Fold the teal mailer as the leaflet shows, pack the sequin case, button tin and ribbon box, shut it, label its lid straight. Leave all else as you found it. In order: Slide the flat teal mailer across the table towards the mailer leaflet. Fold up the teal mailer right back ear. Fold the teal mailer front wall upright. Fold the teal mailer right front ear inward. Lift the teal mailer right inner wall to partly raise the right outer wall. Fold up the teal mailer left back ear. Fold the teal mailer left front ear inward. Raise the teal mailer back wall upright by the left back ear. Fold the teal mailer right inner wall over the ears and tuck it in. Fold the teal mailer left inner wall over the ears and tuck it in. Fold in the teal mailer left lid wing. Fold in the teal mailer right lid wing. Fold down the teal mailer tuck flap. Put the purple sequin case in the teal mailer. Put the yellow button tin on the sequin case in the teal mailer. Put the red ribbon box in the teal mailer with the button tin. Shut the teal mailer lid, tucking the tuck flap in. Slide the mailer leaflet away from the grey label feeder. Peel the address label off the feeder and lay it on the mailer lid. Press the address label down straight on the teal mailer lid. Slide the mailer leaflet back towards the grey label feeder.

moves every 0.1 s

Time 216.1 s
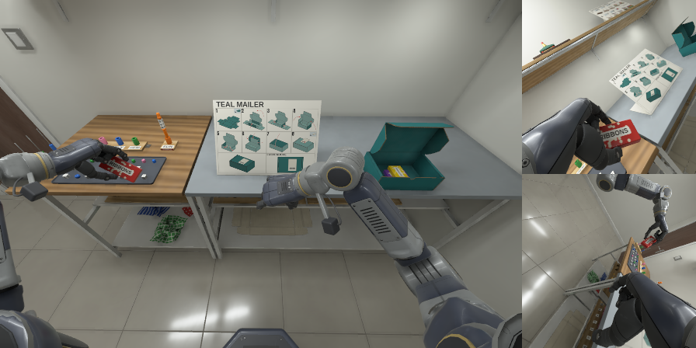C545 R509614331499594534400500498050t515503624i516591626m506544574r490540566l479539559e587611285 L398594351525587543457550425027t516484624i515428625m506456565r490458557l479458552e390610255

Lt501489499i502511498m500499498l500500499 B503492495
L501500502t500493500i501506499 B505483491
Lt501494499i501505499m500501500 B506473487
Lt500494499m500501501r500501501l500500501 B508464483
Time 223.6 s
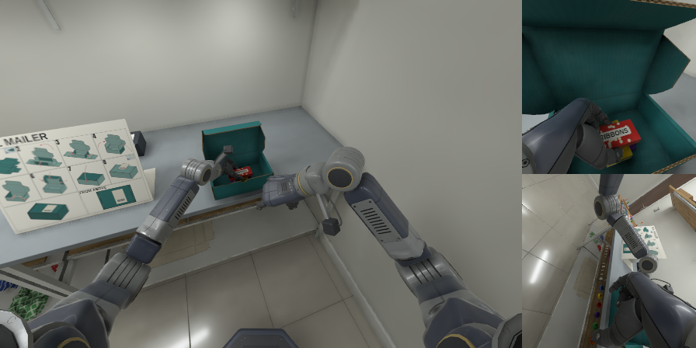C546 R509614330499594534400500498050t515503624i516591626m506544574r490540566l479539559e587611284 L476637388558579521534500406028t515485625i514428625m506455564r490457557l478459552e421618283

Lt500503500i500497500
Lt500504500i500496500
Lt500507500i500490500m500500502r500501502l500501501
Lt500510500i500486500m500501506l500500503
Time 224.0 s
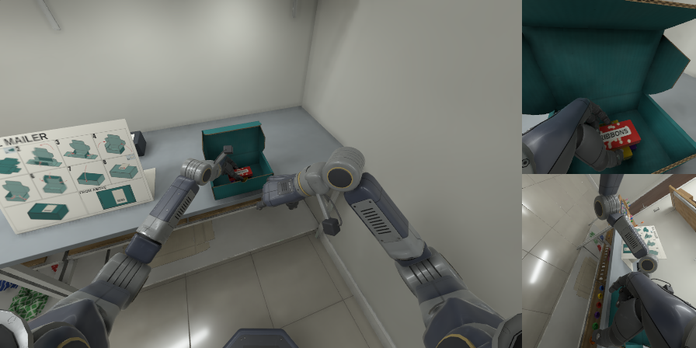C546 R509614330499594534400500498050t515503624i516591626m506544574r490540566l479539559e587611284 L476637388558579521534501406035t515490624i514423625m506456564r490458557l478459552e421618283

Lt500506500m500500506r500502506l500500504
Lm500500506r500500504l500501503
Lm500500505r500500504l500501502
Lr500500502l500500502
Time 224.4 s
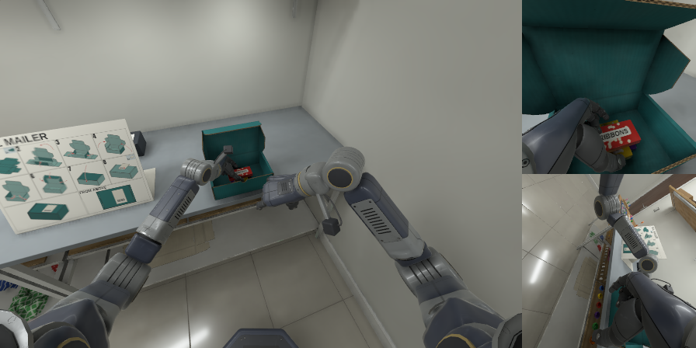C546 R509614330499594534400500498050t515503624i516591626m506544574r490540566l479539559e587611284 L476637388558579521534500406047t515496624i514412625m506456572r490459563l478460556e421618283

Lr500500502l500500502
L500497499r500500502
L500492499
L501482497r500501501l501500501
